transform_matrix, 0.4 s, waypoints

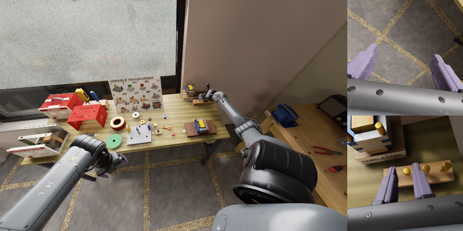R 396 -849 956, 46 -54 -71, -76 -64 0, 28. L 533 -39 1031, 1 -1 -100, -33 -94 1, 94. Base. Head -58 52. Camera 200 -64 1672, 33 -52 -79, -85 -53 0
right matrix: 0.455 -0.764 0.457 0.396 -0.544 -0.645 -0.537 -0.849 0.705 -0.004 -0.710 0.956; gripper: 0.028
left matrix: 0.944 -0.329 0.005 0.533 -0.329 -0.944 -0.012 -0.039 0.009 0.009 -1.000 1.031; gripper: 0.094
base: 0.000 0.000 0.000
head: -1.014 0.907

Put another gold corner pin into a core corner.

right matrix: 0.455 -0.765 0.456 0.406 -0.545 -0.645 -0.536 -0.862 0.704 -0.004 -0.710 0.933
left matrix: 0.944 -0.329 0.005 0.533 -0.329 -0.944 -0.011 -0.039 0.009 0.009 -1.000 1.030
